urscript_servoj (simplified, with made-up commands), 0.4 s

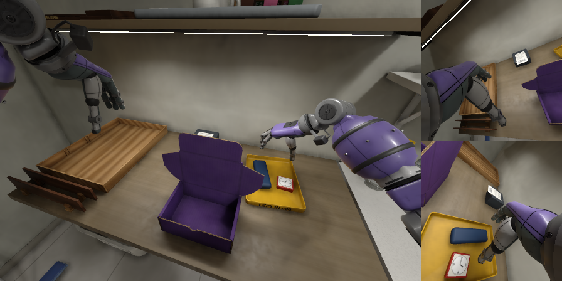R joints 62 42 -32 78 71 -73 -37, 577 -260 153, 15 -6 -99, 63 77 5, 93, tips 15 -8 124, 21 100 125, 4 101 125, -12 102 122. L joints 92 51 -46 111 66 -104 47, 471 218 358, 0 0 -100, -100 0 0, 96, tips 15 12 123, 21 -106 124, 4 -106 125, -13 -107 122. Torso joints 527. Base. Camera 107 -3 531, 82 -3 -57, -4 -100 0
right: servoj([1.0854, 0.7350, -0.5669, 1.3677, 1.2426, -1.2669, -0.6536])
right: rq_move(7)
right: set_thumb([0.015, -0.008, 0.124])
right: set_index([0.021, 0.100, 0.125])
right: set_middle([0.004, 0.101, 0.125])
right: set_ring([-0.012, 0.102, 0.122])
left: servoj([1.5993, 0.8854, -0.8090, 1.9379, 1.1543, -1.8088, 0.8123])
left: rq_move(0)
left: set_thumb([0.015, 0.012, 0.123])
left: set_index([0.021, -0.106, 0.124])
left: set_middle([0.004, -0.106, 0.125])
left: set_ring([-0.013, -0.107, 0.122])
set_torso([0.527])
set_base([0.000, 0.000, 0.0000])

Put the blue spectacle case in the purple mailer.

right: servoj([1.1363, 0.5995, -0.6204, 1.0591, 1.3911, -1.3134, -1.2882])
right: rq_move(56)
right: set_thumb([0.015, 0.008, 0.125])
right: set_index([0.021, 0.090, 0.126])
right: set_middle([0.004, 0.092, 0.125])
right: set_ring([-0.012, 0.092, 0.122])
